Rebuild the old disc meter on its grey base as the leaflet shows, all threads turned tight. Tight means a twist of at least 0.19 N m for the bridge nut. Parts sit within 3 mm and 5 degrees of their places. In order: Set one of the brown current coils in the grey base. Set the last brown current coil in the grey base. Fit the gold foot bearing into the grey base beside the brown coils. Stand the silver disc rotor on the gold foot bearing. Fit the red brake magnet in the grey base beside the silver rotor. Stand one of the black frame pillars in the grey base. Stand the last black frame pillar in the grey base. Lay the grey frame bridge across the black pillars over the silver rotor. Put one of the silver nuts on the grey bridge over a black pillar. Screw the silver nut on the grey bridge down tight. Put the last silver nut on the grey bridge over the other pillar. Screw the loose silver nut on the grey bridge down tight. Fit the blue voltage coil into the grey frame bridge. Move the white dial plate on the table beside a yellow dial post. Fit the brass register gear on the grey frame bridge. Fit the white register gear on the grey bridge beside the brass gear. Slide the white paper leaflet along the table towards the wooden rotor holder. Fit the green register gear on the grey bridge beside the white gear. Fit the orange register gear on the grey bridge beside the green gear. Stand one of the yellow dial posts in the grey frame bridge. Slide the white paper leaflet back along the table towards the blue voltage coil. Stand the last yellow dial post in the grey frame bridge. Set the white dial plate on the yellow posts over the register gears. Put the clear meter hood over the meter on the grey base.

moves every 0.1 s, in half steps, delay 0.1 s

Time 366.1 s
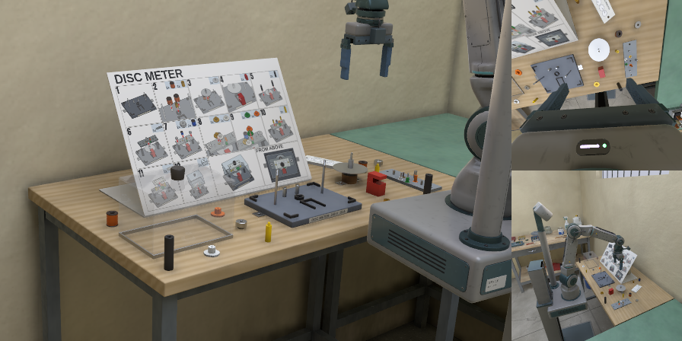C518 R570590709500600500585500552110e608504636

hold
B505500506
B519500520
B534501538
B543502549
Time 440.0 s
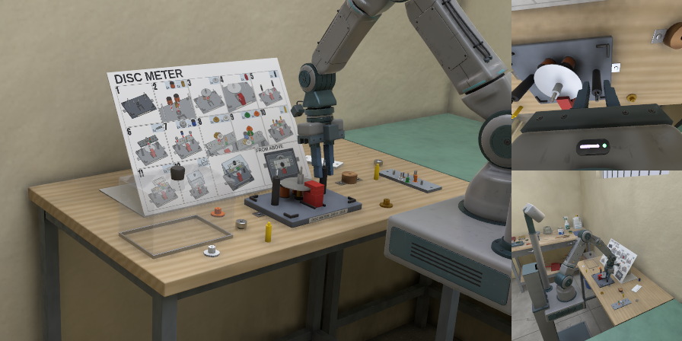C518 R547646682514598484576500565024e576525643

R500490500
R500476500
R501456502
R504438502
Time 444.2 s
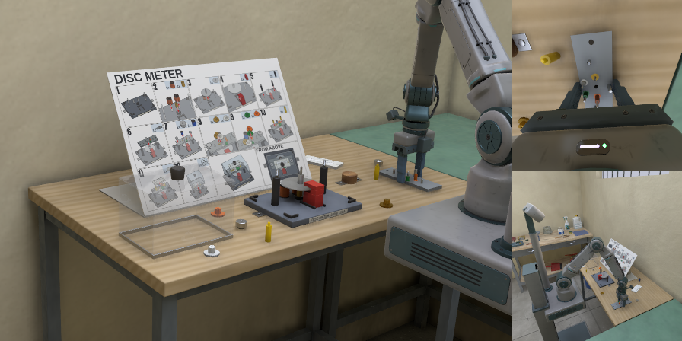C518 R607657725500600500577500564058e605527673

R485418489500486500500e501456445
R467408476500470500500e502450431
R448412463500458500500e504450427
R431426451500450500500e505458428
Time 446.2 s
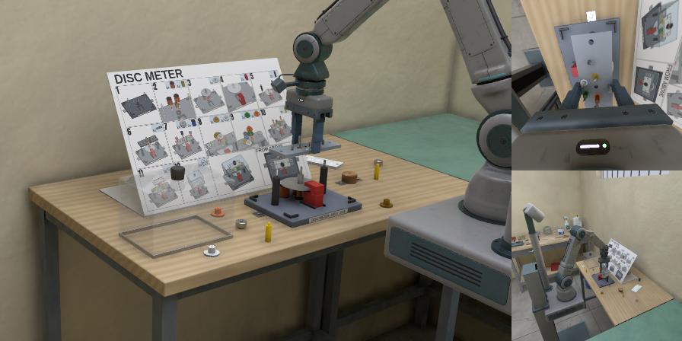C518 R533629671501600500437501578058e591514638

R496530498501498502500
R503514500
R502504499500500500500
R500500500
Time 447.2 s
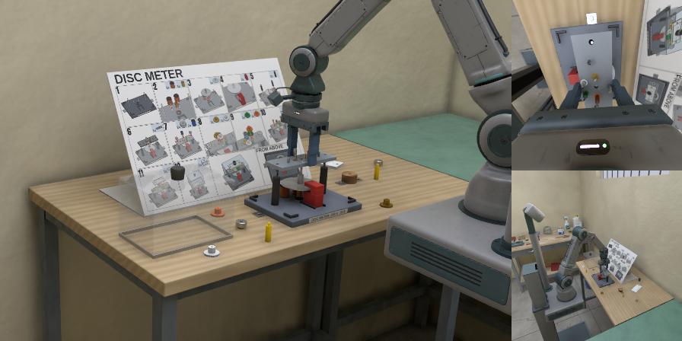C518 R533634670500600500436500577058e589515639

R501508502
R500508500
R502510499
R502510499
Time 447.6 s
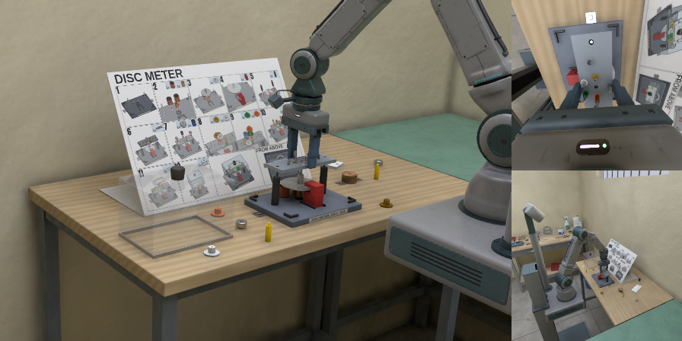C518 R533636671499600500436499577058e588516639

R500510500
R500508500
R500508500
R501508502
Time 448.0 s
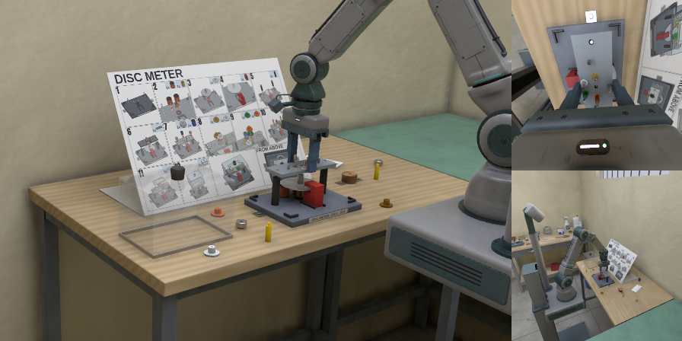C518 R533638670499600500436499577058e587517640

R501510502
R501508502
R500504500
hold
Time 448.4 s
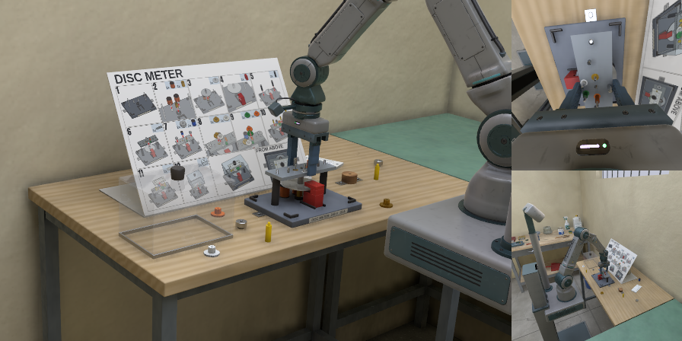C518 R533640671499600500436499577058e586517641

hold
R500502500500500500510
R500502500500500500506
hold
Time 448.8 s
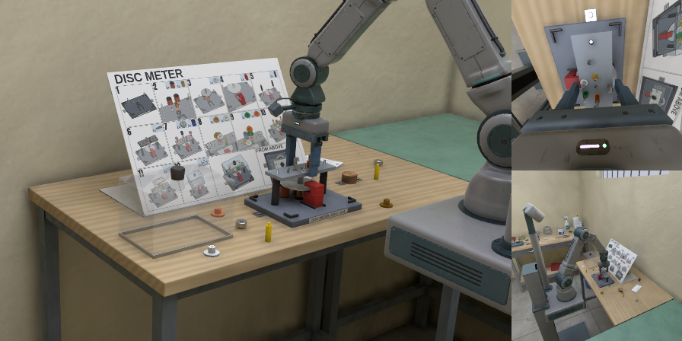C518 R533640671500600500436500577066e586517641

hold
R500492500
R500480500
R497466497
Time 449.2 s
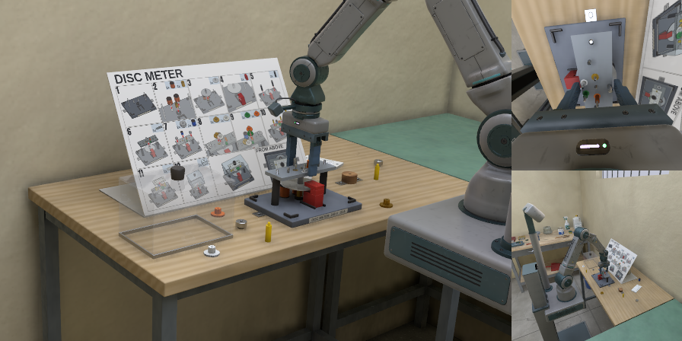C518 R533638671499600500436499577064e587517640

R495456491
R482460479498500501500
R467476460497500503500
R451492442494500505500
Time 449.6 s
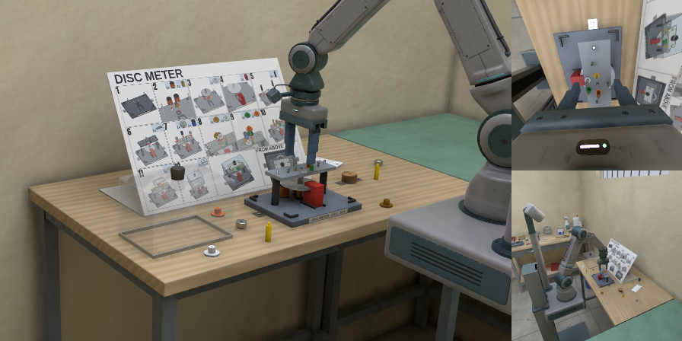C518 R529631666499600499436500577064e589514637

R438506426494500508500
R434514417492500509500
R431520414492500509500
R430524416492500509479
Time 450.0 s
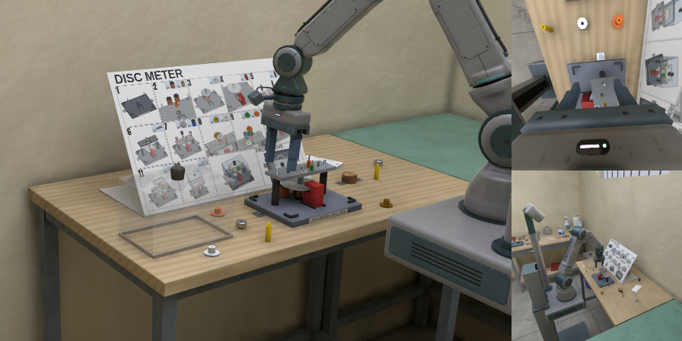C518 R516633650493600494436500577064e584517634

R431528417492500509500
R439538423492500509500e456528485
R449548436492500509500e454532489
R460556452494500508500
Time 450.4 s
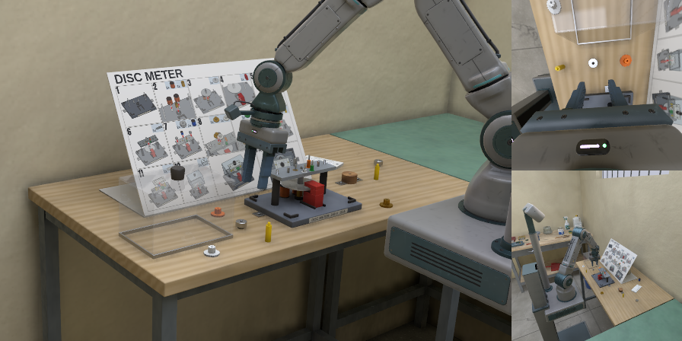C518 R503641634487599489436500577043e574523632

R474562472497500505500
R488558486498500504500
R498542494
R500522500
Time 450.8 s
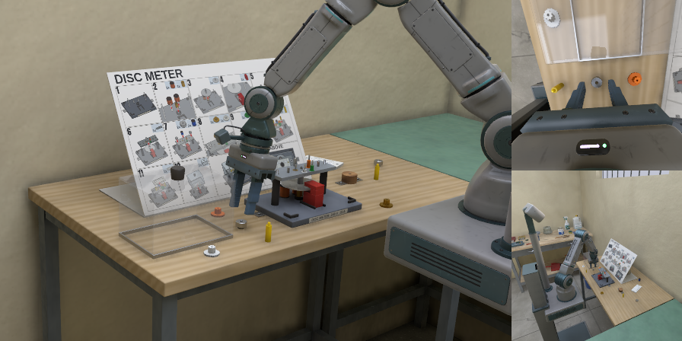C518 R500652630484598487436500577043e567529633

R501510502
hold
hold
hold
hold
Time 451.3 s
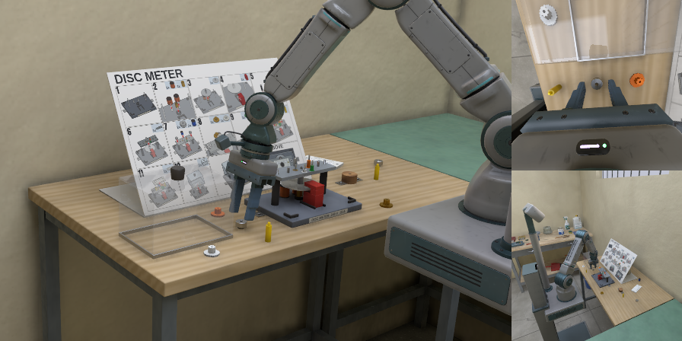C518 R500653630484598487436500577043e567530633

R500508500
R500516500
R500520500
R500518500
hold
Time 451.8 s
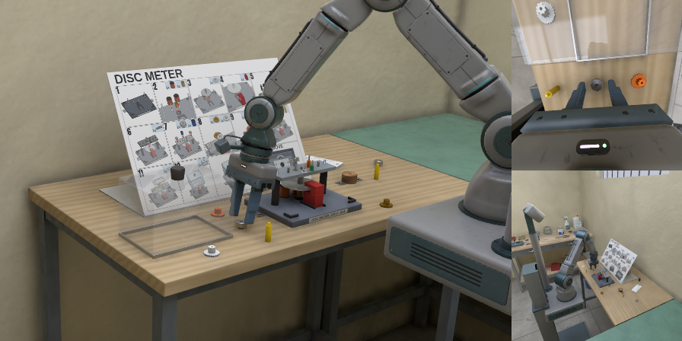C518 R500657630484598487436500577043e565532634

R500504500
hold
hold
R500500500500500500477
hold
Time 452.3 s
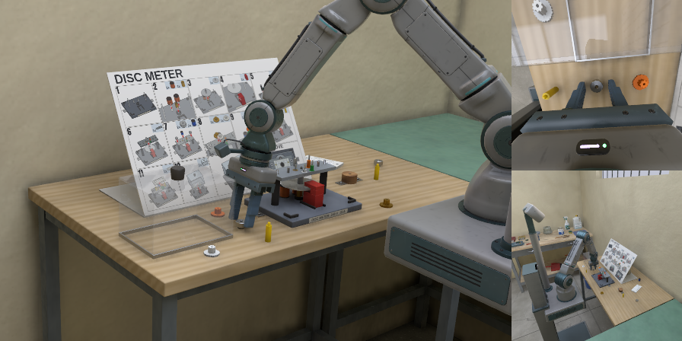C518 R500658630484598487436500577043e565532634

hold
hold
R500490500
R500476500
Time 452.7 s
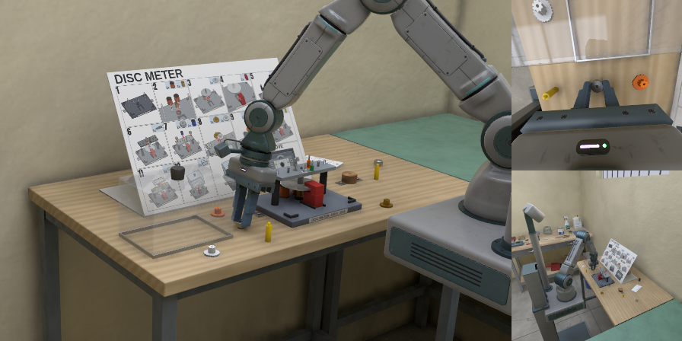C518 R500657630484598487436500577024e565532634

R503456503500492500500
R505434506500482500500
R513422518499474498500
R522422529499466498500
